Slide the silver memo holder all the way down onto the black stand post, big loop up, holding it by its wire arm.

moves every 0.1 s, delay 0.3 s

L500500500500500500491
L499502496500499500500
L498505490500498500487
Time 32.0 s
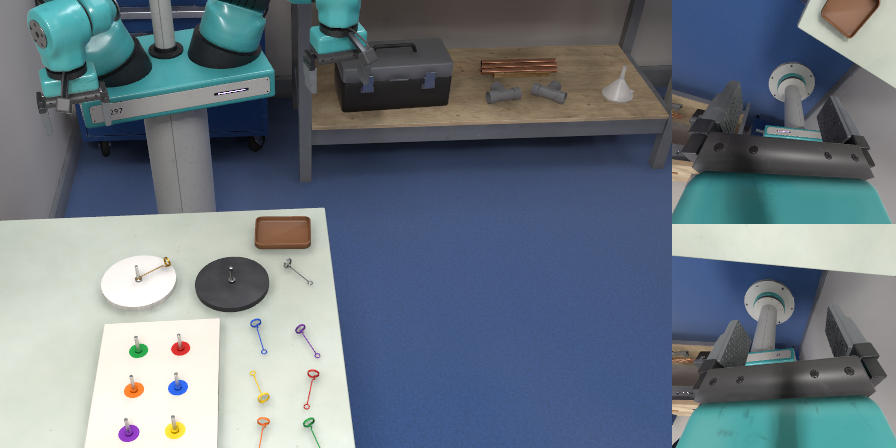C541 R384719576500600500406500466094 L504707594499600500406499466094

L495510478500496500500
L492516465500495500490
L491522458500494500500
L491525457500494500490
L491526458499494500500
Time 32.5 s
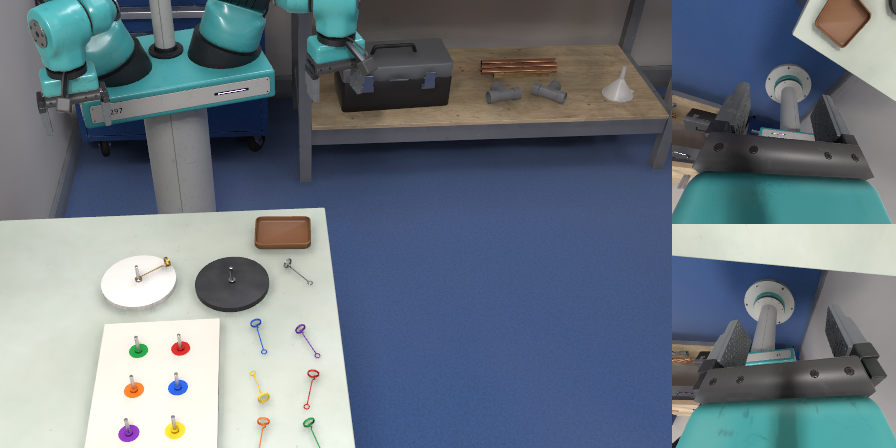C541 R384719576500600500406500466094 L502712585499600501408499461067

L491528459499494499490
L492529461500494499500
L492532462500494500490
L493534463499494500500
L494535466499494500491
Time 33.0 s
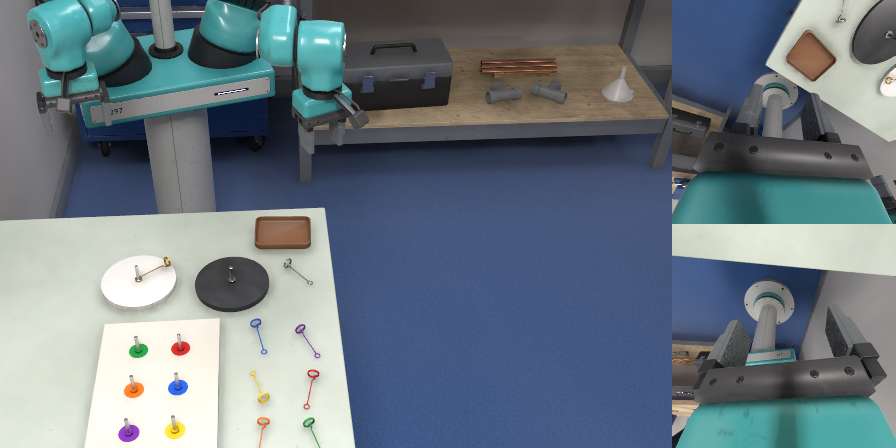C541 R384719576500600500406500466094 L496726563500600501413500451048

L494538468499493500500
L494540471499494499500
L495542474500494499500
L496544478500494500500
L497541484499494500500
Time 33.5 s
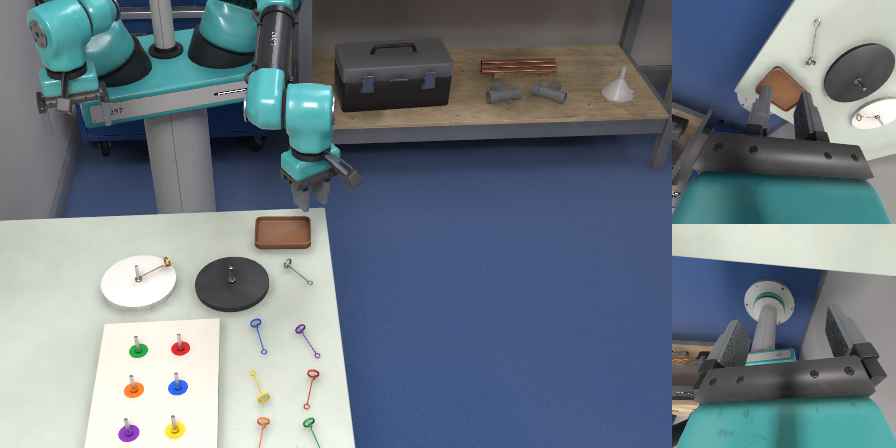C541 R384719576500600500406500466094 L491747545500600500419500441030

L498534490499494499500
L499524494499495499500
L499515497500497500500
L500507498500498500500
L500504499
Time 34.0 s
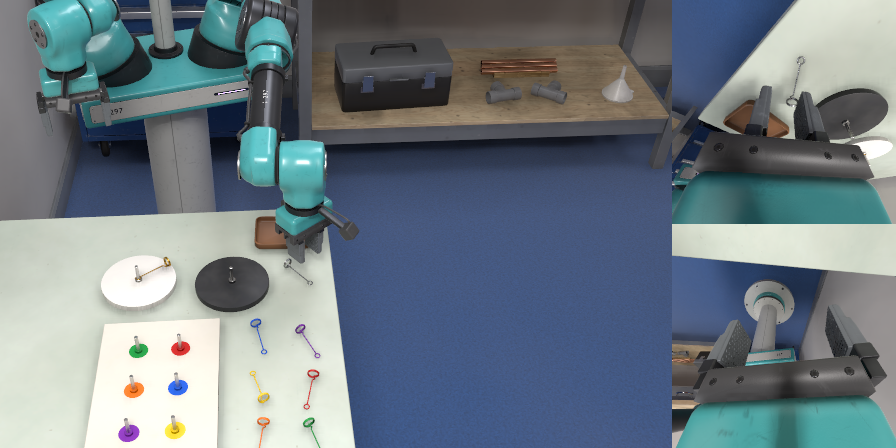C541 R384719576500600500406500466094 L490767537500600500426500432030

hold
hold
hold
L497504498500500500488
L494508496500500500481
L494512495
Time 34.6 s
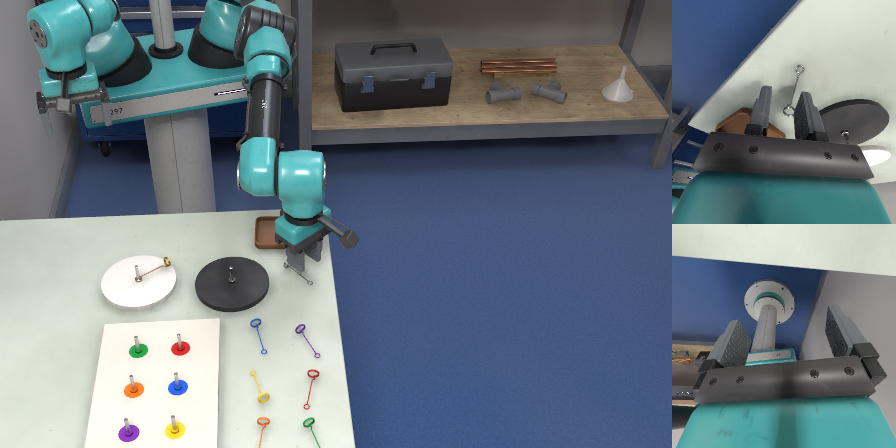C541 R384719576500600500406500466094 L489769537500600500427500431030

L496512496
L498511498
L499507499
L500504499
L500502500
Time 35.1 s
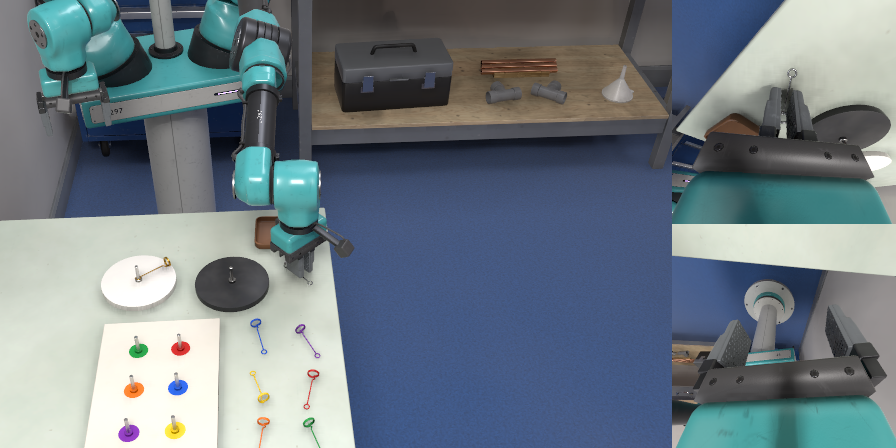C541 R384719576500600500406500466094 L487774535500600500427500431011

hold
L500501500
hold
L500501500500500500489
hold
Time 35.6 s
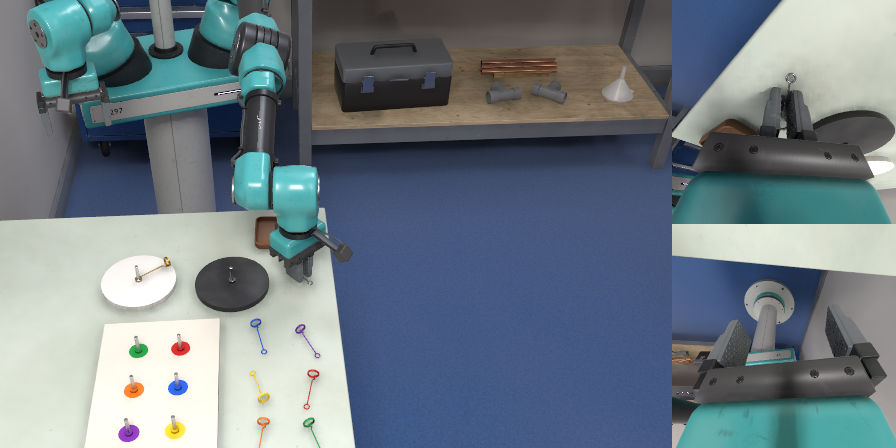C541 R384719576500600500406500466094 L487775535500600500427500431011

hold
L501501500
hold
hold
hold
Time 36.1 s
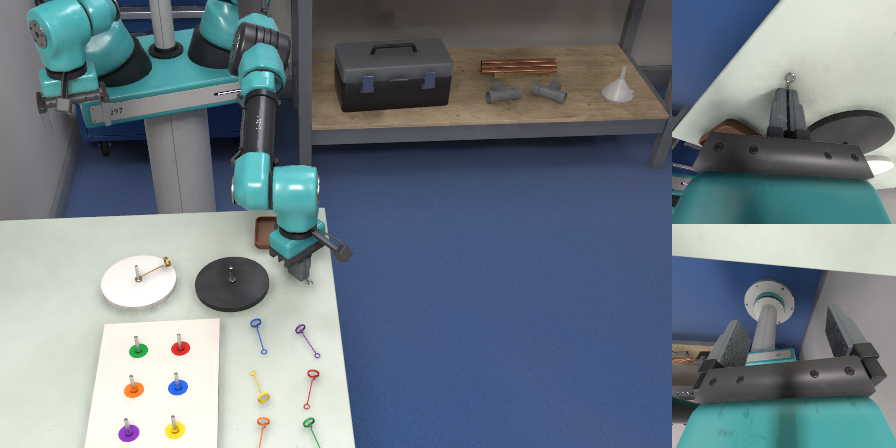C541 R384719576500600500406500466094 L487775535500600500427500431001

hold
L499494500
L496486500
L484475498
L471470497499500499500
L461473497498500499500
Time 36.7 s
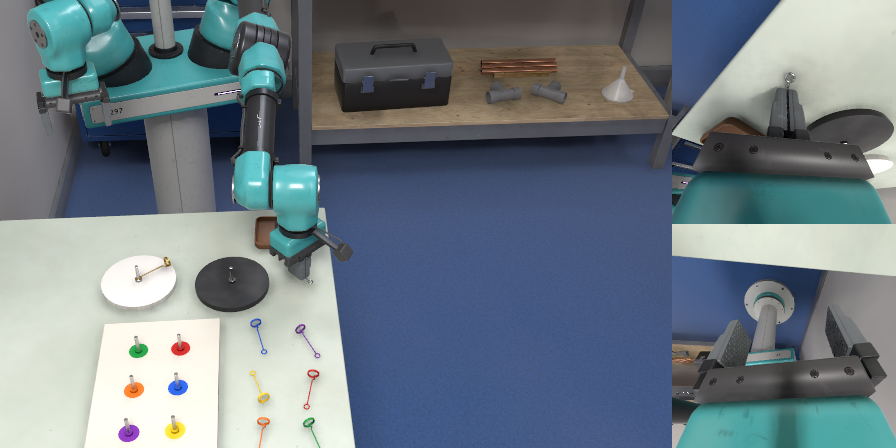C541 R384719576500600500406500466094 L486772535500600500427500431001

L456480497498500498500
L452489496499500498500
L453494496498500499500
L461501496498500499500
L470504497498500498500
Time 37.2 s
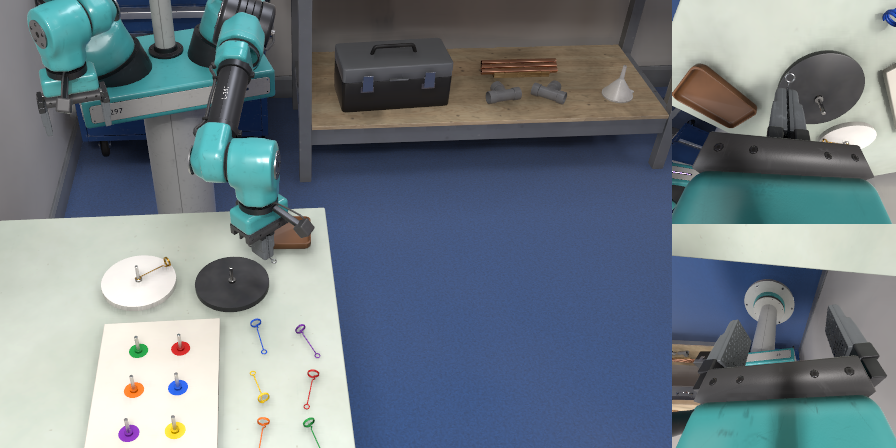C541 R384719576500600500406500466094 L465760534503600497427500431001

L481508498
L491506499
L497505500
hold
hold
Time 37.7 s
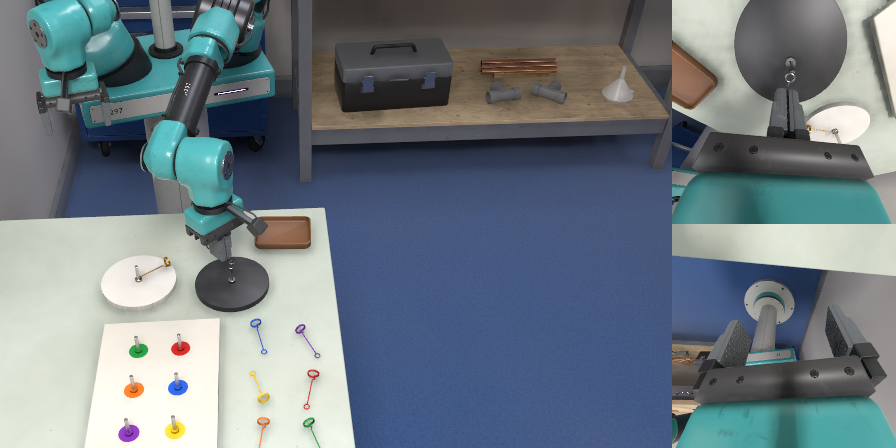C541 R384719576500600500406500466094 L451763533505600495428500431001

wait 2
L500502499
L501504498
L501505499
hold
L500503500
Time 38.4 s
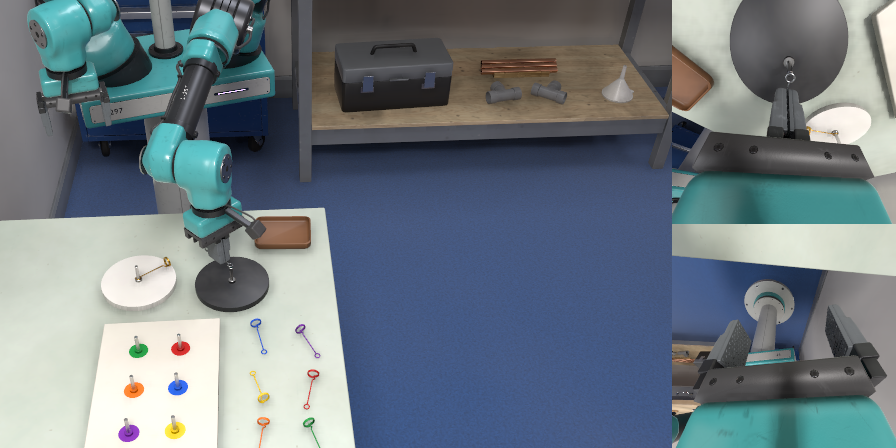C541 R384719576500600500406500466094 L451764533505600495428500431001

L500503500
hold
hold
L500503500
L500507500
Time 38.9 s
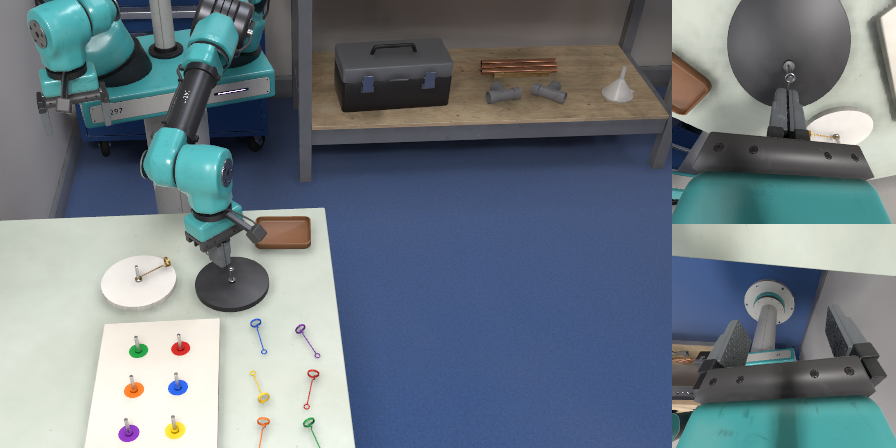C541 R384719576500600500406500466094 L451765533505600495428500431001

L500510500
L500510500
L500510500
L500508500
L501506500
L501504500
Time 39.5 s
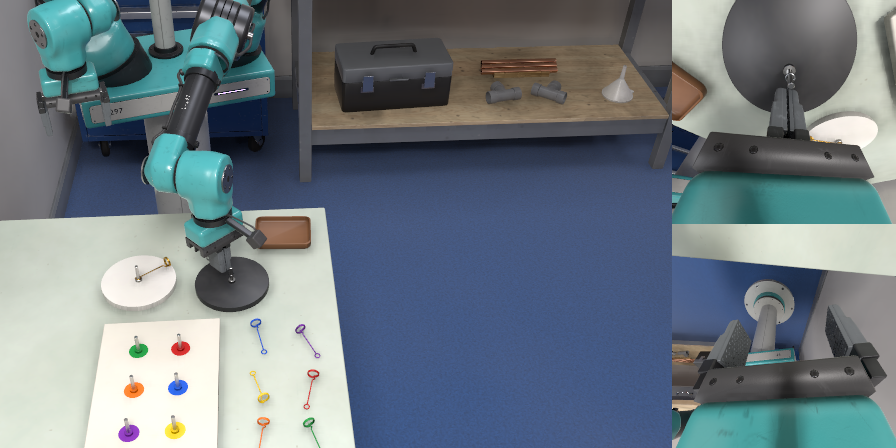C541 R384719576500600500406500466094 L451770533505600495428500431001

hold
hold
L500501500500500500510
L500501500500500500508
hold
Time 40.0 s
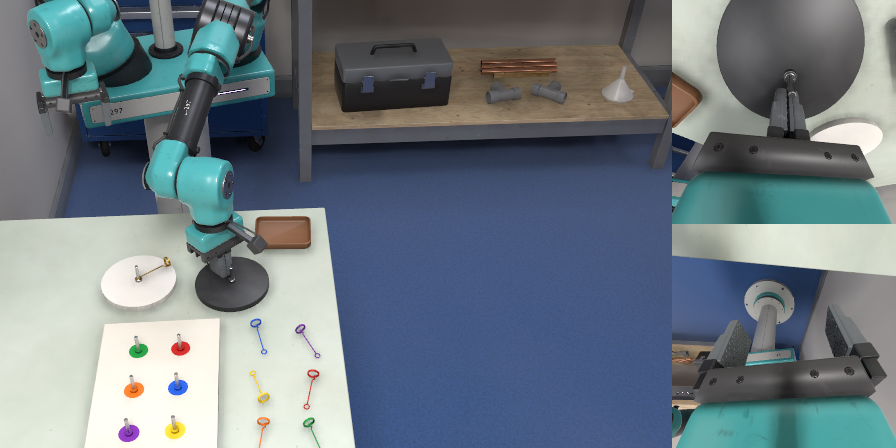C541 R384719576500600500406500466094 L451772533505600495428500431001

hold
L500498500500500500507
L500495500
L500488500500500500524
L500480501
L500473503500500500517
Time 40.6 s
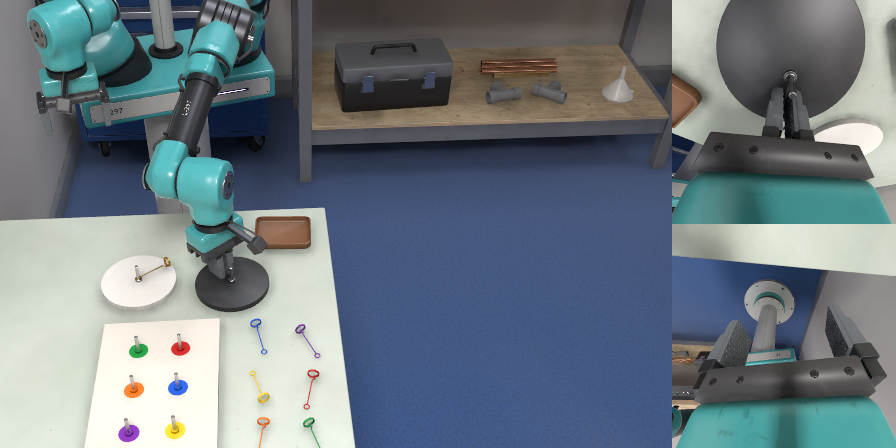C541 R384719576500600500406500466094 L451771533505600495428500431011

L499470505
L499469509
L499469513
L500476514
L500486512500500500500
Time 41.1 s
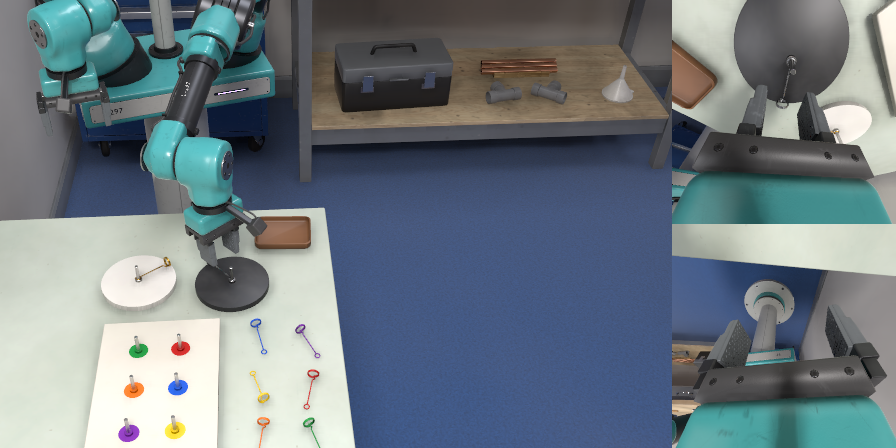C541 R384719576500600500406500466094 L451759534505600495428500431040

L500494508
hold
L500499501
hold
hold
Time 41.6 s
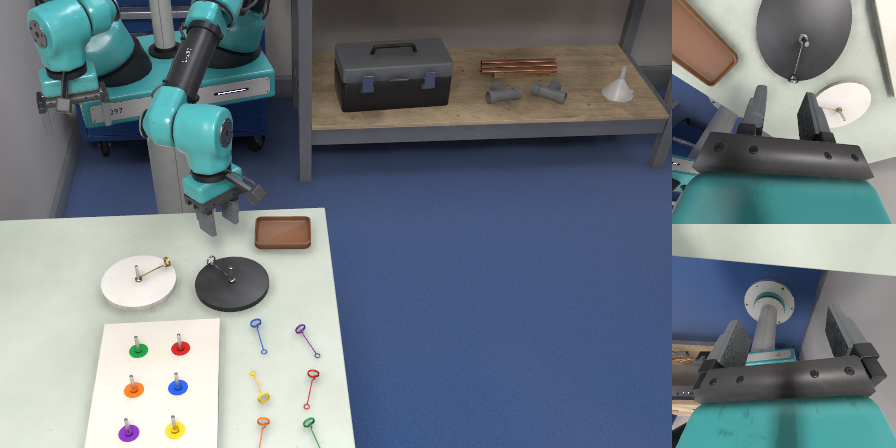C541 R384719576500600500406500466094 L451750540505600495427500431040

hold
hold
hold
hold
hold
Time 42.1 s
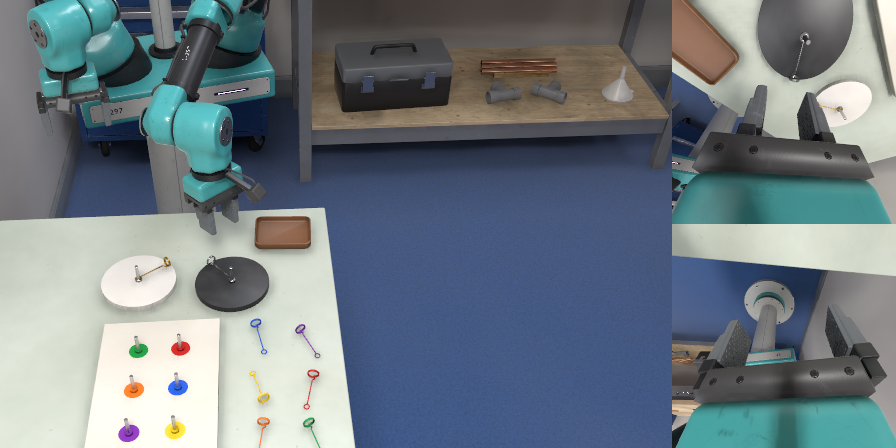C541 R384719576500600500406500466094 L451749540505600495428500431040

hold
hold
hold
hold
hold
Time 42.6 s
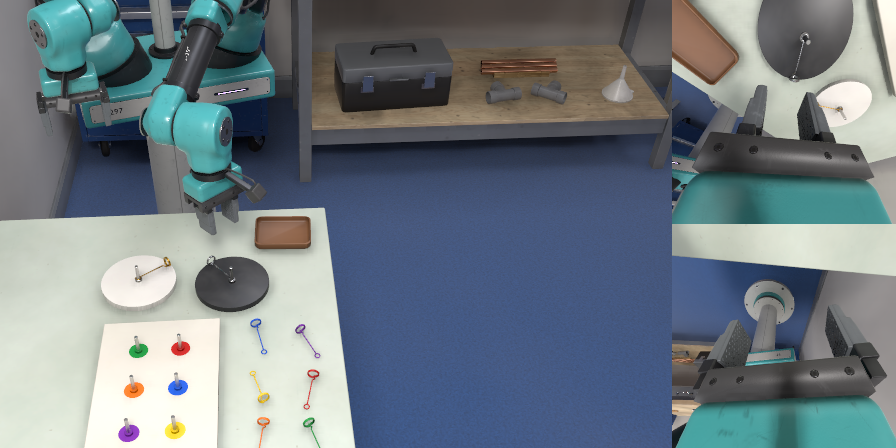C541 R384719576500600500406500466094 L451749540505600495428500431040

done
